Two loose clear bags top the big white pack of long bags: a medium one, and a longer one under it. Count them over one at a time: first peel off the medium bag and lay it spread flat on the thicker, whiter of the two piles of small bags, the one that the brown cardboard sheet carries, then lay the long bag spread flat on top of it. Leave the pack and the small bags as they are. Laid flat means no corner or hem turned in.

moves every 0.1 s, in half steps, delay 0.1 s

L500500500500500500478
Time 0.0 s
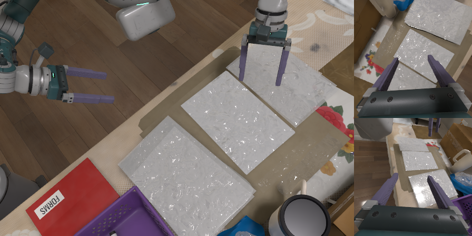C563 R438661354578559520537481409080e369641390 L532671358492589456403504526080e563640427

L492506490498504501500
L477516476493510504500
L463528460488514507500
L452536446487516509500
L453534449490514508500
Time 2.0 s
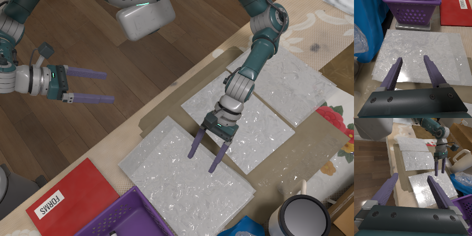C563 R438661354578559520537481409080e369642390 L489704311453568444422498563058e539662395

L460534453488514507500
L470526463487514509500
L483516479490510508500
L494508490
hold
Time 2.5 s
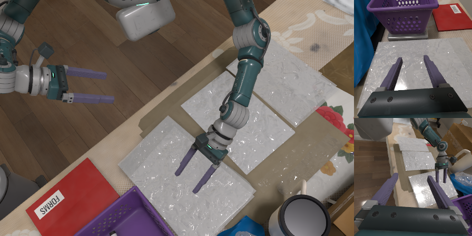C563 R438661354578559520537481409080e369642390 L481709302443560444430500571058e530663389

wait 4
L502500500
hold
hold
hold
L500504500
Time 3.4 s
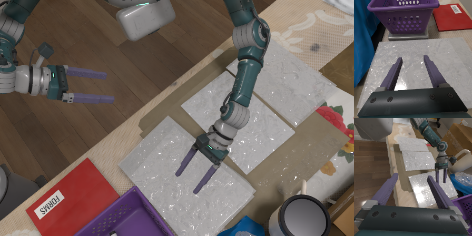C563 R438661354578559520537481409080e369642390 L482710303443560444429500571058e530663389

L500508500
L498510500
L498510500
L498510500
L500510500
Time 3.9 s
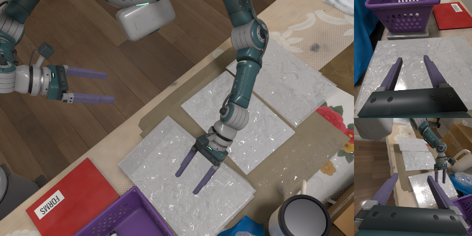C563 R438661354578559520537481409080e369642390 L481712302443560444429500571058e529664389

L500510500500502500500
L500510500
L498510500
L498512500
L500512500
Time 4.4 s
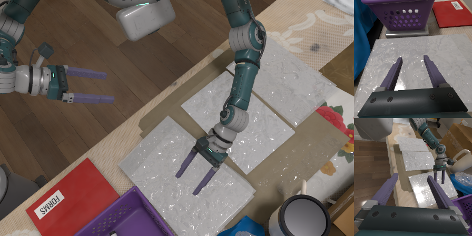C563 R438661354578559520537481409080e369642390 L481714302443560444430500571058e527664389

L500510500
L500508502
L500506500
L500506500
L500506500
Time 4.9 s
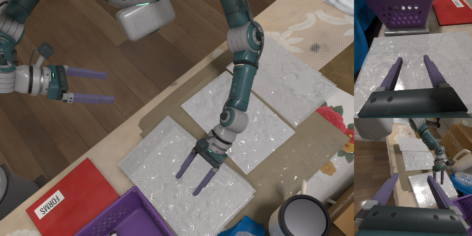C563 R438661354578559520537481409080e369642390 L481717302443560444430500571058e526664388

L500508500
L500500500
hold
hold
hold
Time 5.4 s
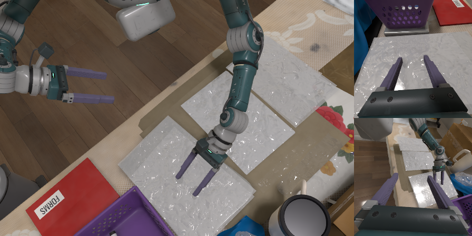C563 R438661354578559520537481409080e369642390 L481717302443560444430500571058e526664388

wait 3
L500502502500500498493
hold
hold
L502504500502500499490
L502504500502500499490
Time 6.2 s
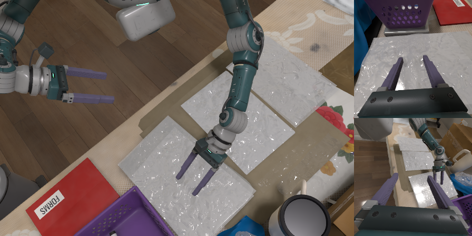C563 R438661354578559520537481409080e369642390 L481717302443561444430500571048e526664388

L500502502503500497500
L500502502503500497496
hold
L500504500502500499496
hold
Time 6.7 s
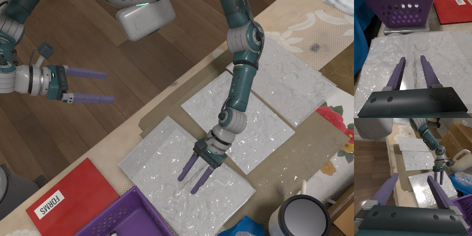C563 R438661354578559520537481409080e369642390 L481717302444563445430500571037e526664387

L500502502502500499496
L500502502503500497500
L500504502503502497496
hold
L500504502502500499500
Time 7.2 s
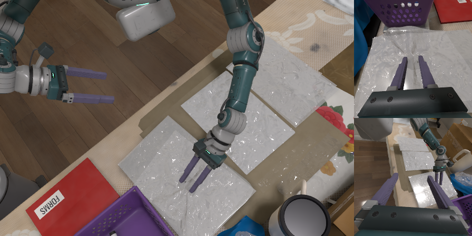C563 R438661354578559520537481409080e369642390 L481717302445564446430500572030e526663387

hold
hold
hold
hold
hold
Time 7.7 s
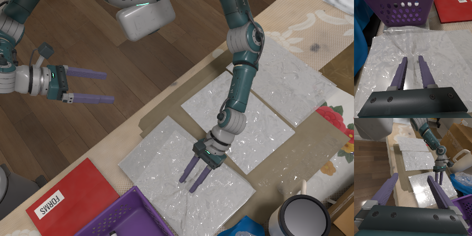C563 R438661354578559520537481409080e369642390 L481717302445565447430500571030e526663387

hold
L500502502500500498497
L500502502502500499490
L500504502503500497500
hold
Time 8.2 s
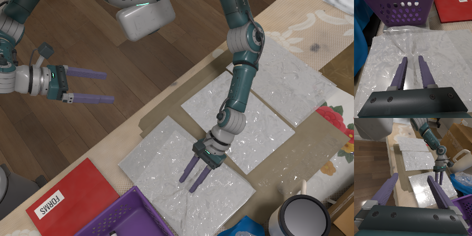C563 R438661354578559520537481409080e369642390 L481717302446566447430500571025e526663386

L500502502503500497500
L500502502502500499494
L500504502502500499500
L500504502502500499497
L498504501503500497500
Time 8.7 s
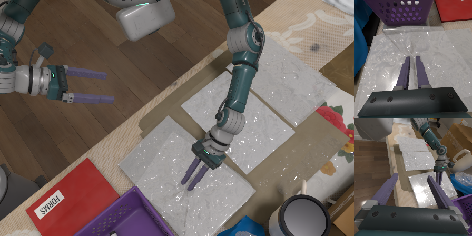C563 R438661354578559520537481409080e369642390 L481717302447567448430500571012e526662386

hold
L498502501502500499500
hold
hold
L500504502500502500494
